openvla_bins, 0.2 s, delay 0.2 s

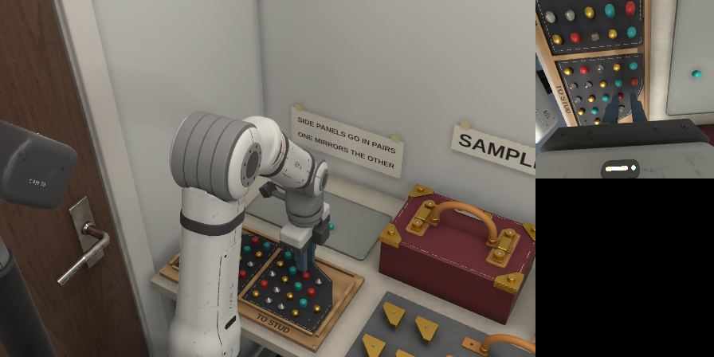R 75 162 1332, 5 76 65, 54 -57 62, 20. Camera 1849, -5 -76 -65

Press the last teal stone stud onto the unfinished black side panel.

142 106 153 128 128 128 45
